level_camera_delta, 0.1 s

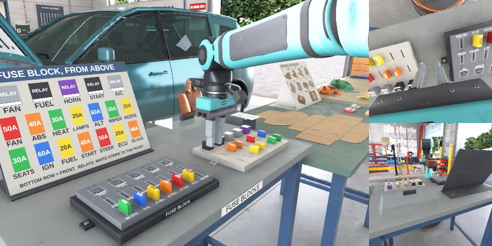R 83 263 731, 0 100 -1, -68 -1 -73, 24. Camera 354, 0 28 96, 100 -1 0

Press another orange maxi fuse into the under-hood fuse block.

R539501563501500500500
